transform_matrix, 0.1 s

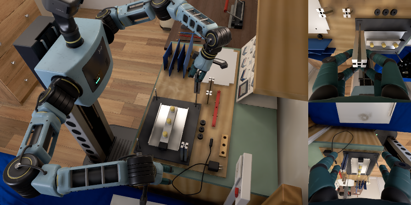R 439 -348 1007, -3 32 -95, -100 -9 0, 100, tips 18 -58 131, 19 58 131, -19 58 131, -19 -58 131. L 500 90 1045, -33 1 -94, -1 -100 -1, 18, tips 18 17 129, 19 -18 130, -19 -5 129, -19 5 130. Base. Camera 588 -615 1793, -23 56 -79, 96 27 -9
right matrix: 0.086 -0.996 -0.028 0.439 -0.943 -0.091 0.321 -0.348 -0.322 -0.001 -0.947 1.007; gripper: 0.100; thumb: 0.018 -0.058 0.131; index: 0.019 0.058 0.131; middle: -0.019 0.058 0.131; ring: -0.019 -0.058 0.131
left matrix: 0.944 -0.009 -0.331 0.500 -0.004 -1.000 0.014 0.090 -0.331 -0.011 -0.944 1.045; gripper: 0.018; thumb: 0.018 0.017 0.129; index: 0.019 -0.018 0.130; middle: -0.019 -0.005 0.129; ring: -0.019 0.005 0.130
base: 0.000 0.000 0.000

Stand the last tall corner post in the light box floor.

right matrix: 0.085 -0.996 -0.030 0.441 -0.943 -0.090 0.320 -0.347 -0.322 0.001 -0.947 1.006; gripper: 0.099; thumb: 0.019 -0.058 0.131
left matrix: 0.941 -0.009 -0.339 0.501 -0.004 -1.000 0.015 0.092 -0.339 -0.013 -0.941 1.006; gripper: 0.003; thumb: 0.018 0.002 0.124; index: 0.019 0.007 0.119; middle: -0.019 0.016 0.116; ring: -0.019 -0.016 0.117
